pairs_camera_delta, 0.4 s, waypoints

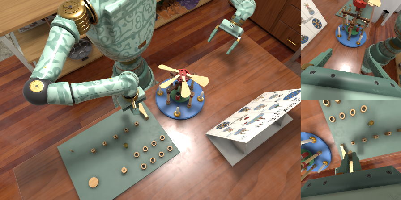R -71 43 938, 7 50 86, -85 48 -21, 11. L 355 -280 1064, -53 79 32, -69 -62 38, 110. Base. Camera 1765, -5 -47 -88

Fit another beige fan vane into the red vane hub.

R: position x=+50 y=-75 z=-65 rotation rx=+2.5 ry=+12.2 rz=+23.8 grip=-11 | L: position x=+0 y=+0 z=+0
